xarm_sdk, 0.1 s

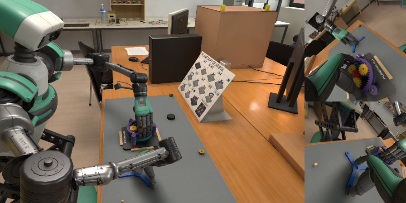R 474 -245 756, -1 1 -100, -50 87 1, 91, tips 15 -4 124, 24 102 125, 6 102 125, -10 40 66, -22 39 60. L 487 1 805, -2 1 -100, -5 100 1, 96, tips 15 19 120, 21 -112 122, 4 -111 124, -12 -106 121, -28 -102 104. Base. Camera 401 -784 1377, 16 86 -49, 98 -17 2
right.set_servo_cartesian([474.4, -244.8, 755.6, 179.4, 0.0, -150.0])
right.set_gripper_position(802)
right.move_thumb(15.2, -3.6, 123.9)
right.move_index(23.8, 101.7, 125.1)
right.move_middle(6.5, 102.3, 125.0)
right.move_ring(-10.2, 40.2, 65.8)
right.move_little(-21.6, 38.6, 59.8)
left.set_servo_cartesian([487.0, 0.6, 804.8, 179.3, -1.3, -177.2])
left.set_gripper_position(850)
left.move_thumb(15.3, 18.9, 120.3)
left.move_index(21.1, -111.9, 121.6)
left.move_middle(3.9, -110.6, 124.4)
left.move_ring(-12.5, -106.3, 121.4)
left.move_little(-28.1, -102.0, 103.5)
base.move(0.0, 0.0, 0.0)

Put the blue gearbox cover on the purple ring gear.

right.set_servo_cartesian([474.3, -245.2, 755.2, 179.4, -0.1, -150.0])
right.set_gripper_position(658)
right.move_thumb(15.2, -1.5, 123.9)
right.move_index(23.8, 100.6, 125.6)
right.move_middle(6.5, 98.7, 125.0)
right.move_ring(-10.2, 40.2, 65.7)
right.move_little(-21.4, 38.6, 59.9)
left.set_servo_cartesian([487.1, 1.3, 817.0, 179.3, -1.2, -177.2])
left.move_thumb(15.3, 19.7, 118.8)
left.move_index(21.1, -114.2, 119.6)
left.move_middle(3.9, -113.1, 122.3)
left.move_ring(-12.5, -109.3, 120.5)
left.move_little(-28.1, -104.0, 102.5)
base.move(0.0, -0.1, 0.0)
